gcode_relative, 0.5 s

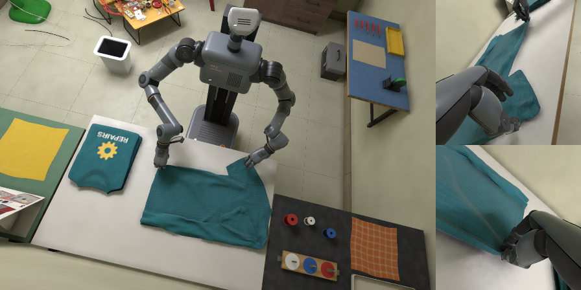R 594 -191 34, 7 0 -100, 100 3 7, 0, tips 15 40 124, 24 50 124, 6 51 126, -13 48 121. L 437 264 49, 10 -8 -99, -73 67 -13, 41, tips 16 -18 123, 26 -75 125, 6 -75 125, -15 -74 121. Base. Camera 948 31 1324, -40 2 -92, -24 96 13

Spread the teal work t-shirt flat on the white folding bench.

T2 G91 G1 X-1.1 Y0.8 Z-4.2 A-0.4 B-0.2 C-0.9 S39.5
T2 M100 (thumb) 0.7 -0.5 1.0
T2 M100 (middle) 0.0 1.1 0.1
